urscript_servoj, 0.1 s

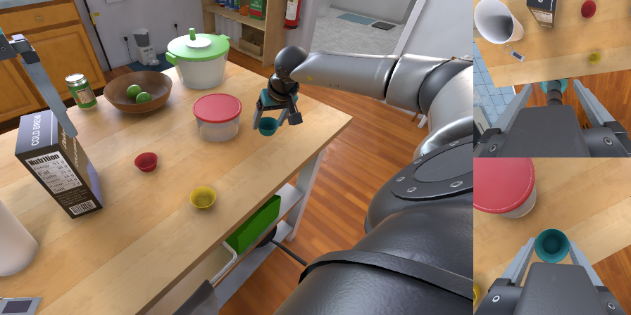R joints 34 77 -44 87 -115 62 -139, 427 -494 98, 34 -18 -92, -49 -87 -1, 62. L joints 104 15 -82 86 -77 102 -107, 400 -16 332, 0 0 -100, 0 -100 0, 80. Torso joints 380. Camera 70 -54 531, 52 -47 -71, -67 -74 0
servoj([0.5944, 1.3361, -0.7764, 1.5246, -2.0076, 1.0837, -2.4298]) # right
rq_move(56) # right
servoj([1.8209, 0.2579, -1.4350, 1.4957, -1.3401, 1.7841, -1.8628]) # left
rq_move(0) # left
set_torso([0.380])

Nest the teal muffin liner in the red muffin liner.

servoj([0.6458, 1.2456, -0.7894, 1.6085, -2.1086, 1.1807, -2.3315]) # right
rq_move(60) # right
